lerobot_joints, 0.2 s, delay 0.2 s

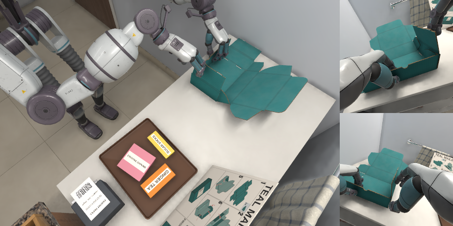R joints 57 5 -62 101 -4 -86 77, 677 226 130, 23 25 -94, 97 -16 19, 66, tips 21 15 153, 30 101 155, 6 101 155. L joints 28 47 -11 97 56 -54 10, 697 393 38, 6 -26 -96, -99 9 -8, 0, tips 22 -57 150, 29 -73 154, 6 -75 152. Torso joints 515. Base. Camera 914 -289 820, -25 37 -89, 83 55 0
{"right_j1.pos": 57.5, "right_j2.pos": 4.9, "right_j3.pos": -61.7, "right_j4.pos": 100.7, "right_j5.pos": -4.2, "right_j6.pos": -86.1, "right_j7.pos": 77.3, "right_grip.pos": 55, "right_thumb_x.pos": 21.0, "right_thumb_y.pos": 14.8, "right_thumb_z.pos": 153.0, "right_index_x.pos": 30.2, "right_index_y.pos": 100.9, "right_index_z.pos": 154.7, "right_middle_x.pos": 5.7, "right_middle_y.pos": 101.2, "right_middle_z.pos": 154.5, "left_j1.pos": 28.3, "left_j2.pos": 46.8, "left_j3.pos": -11.1, "left_j4.pos": 97.3, "left_j5.pos": 56.0, "left_j6.pos": -53.7, "left_j7.pos": 10.3, "left_grip.pos": 0, "left_thumb_x.pos": 22.2, "left_thumb_y.pos": -57.4, "left_thumb_z.pos": 150.1, "left_index_x.pos": 29.1, "left_index_y.pos": -73.4, "left_index_z.pos": 153.6, "left_middle_x.pos": 6.0, "left_middle_y.pos": -75.5, "left_middle_z.pos": 152.5, "t1.pos": 514.9, "forward.pos": 0.0, "left.pos": 0.0, "turn_left.pos": 0.0}

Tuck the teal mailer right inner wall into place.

{"right_j1.pos": 62.1, "right_j2.pos": -1.6, "right_j3.pos": -71.1, "right_j4.pos": 89.5, "right_j5.pos": -12.8, "right_j6.pos": -89.8, "right_j7.pos": 80.0, "right_grip.pos": 55, "right_thumb_x.pos": 21.1, "right_thumb_y.pos": 14.9, "right_thumb_z.pos": 153.4, "right_index_x.pos": 29.8, "right_index_y.pos": 101.7, "right_index_z.pos": 154.4, "right_middle_x.pos": 5.9, "right_middle_y.pos": 100.6, "right_middle_z.pos": 155.0, "left_j1.pos": 28.8, "left_j2.pos": 46.3, "left_j3.pos": -11.8, "left_j4.pos": 96.2, "left_j5.pos": 55.8, "left_j6.pos": -53.9, "left_j7.pos": 9.8, "left_grip.pos": 0, "left_thumb_x.pos": 25.9, "left_thumb_y.pos": -83.1, "left_thumb_z.pos": 136.8, "left_index_x.pos": 29.0, "left_index_y.pos": -51.4, "left_index_z.pos": 144.5, "left_middle_x.pos": 6.6, "left_middle_y.pos": -68.5, "left_middle_z.pos": 150.2, "t1.pos": 513.7, "forward.pos": -0.1, "left.pos": 0.0, "turn_left.pos": 0.0}
